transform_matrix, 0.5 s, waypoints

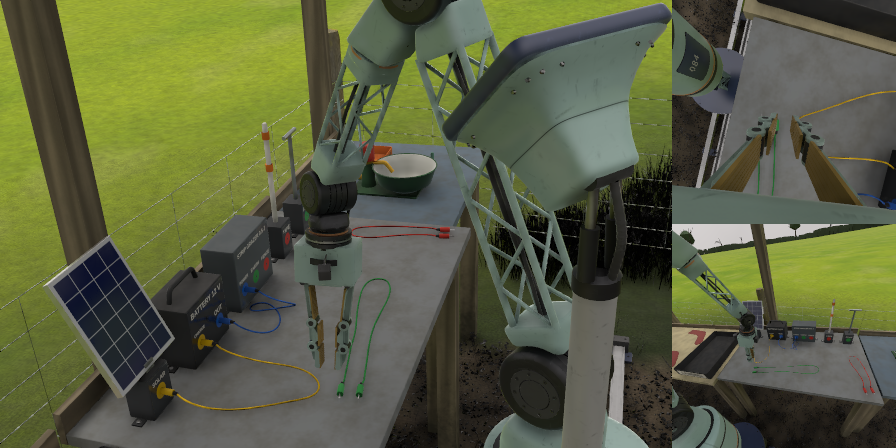R 476 -125 924, 0 19 -98, 99 10 2, 28. Base. Camera -27 1077 1858, 32 -84 -44, -94 -33 -7
matrix: -0.104 0.995 0.002 0.476 0.976 0.102 0.191 -0.125 0.190 0.021 -0.982 0.924; gripper: 0.028
base: 0.000 0.000 0.000

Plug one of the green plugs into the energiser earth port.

matrix: -0.199 0.979 -0.037 0.462 0.962 0.202 0.184 -0.132 0.188 0.001 -0.982 0.912
